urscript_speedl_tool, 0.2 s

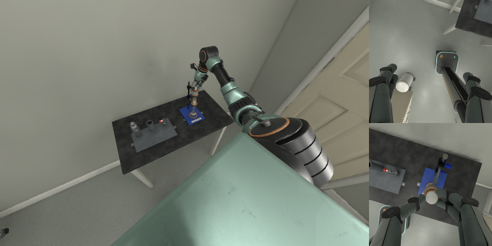R 71 501 666, -20 96 20, 68 -1 74, 19, tips 0 -18 145, 12 19 146, -12 18 146. L -418 315 -77, 0 100 0, 78 0 63, 126, tips 0 75 145, 12 -74 147, -12 -74 147. Base. Camera 799, 0 80 60, 100 0 0

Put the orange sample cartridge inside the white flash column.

speedl(in_tool([-0.003, -0.002, -0.004, 0.00, 0.00, 0.00]), a=5) # right
rq_move(192) # right
set_thumb([0.000, -0.037, 0.000]) # right
set_index([0.000, 0.032, 0.001]) # right
set_middle([0.000, 0.031, 0.000]) # right
speedl(in_tool([0.000, 0.000, 0.000, 0.00, 0.00, 0.00]), a=5) # left
rq_move(0) # left
set_thumb([0.000, 0.000, 0.000]) # left
set_index([0.000, 0.000, 0.000]) # left
set_middle([0.000, 0.000, 0.000]) # left
set_base([0.000, 0.000, 0.00])
